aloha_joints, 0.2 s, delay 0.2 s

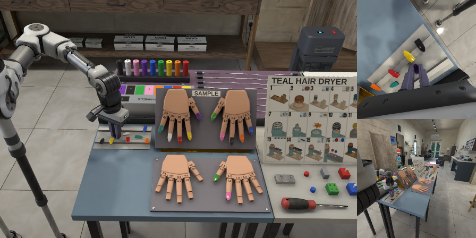R joints -99 94 98 136 -87 -82 77, 526 174 877, 0 0 -100, -91 40 0, 13. Torso joints 653. Base. Camera 823 -661 1665, -6 77 -64, 100 9 2
[-1.723, 1.640, 1.705, 2.374, -1.516, -1.427, 1.337, 0.11, 0.653, 0.000, 0.000, 0.000]

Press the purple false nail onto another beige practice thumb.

[-1.697, 1.678, 1.629, 2.361, -1.599, -1.452, 1.314, 0.00, 0.654, 0.000, 0.000, 0.000]
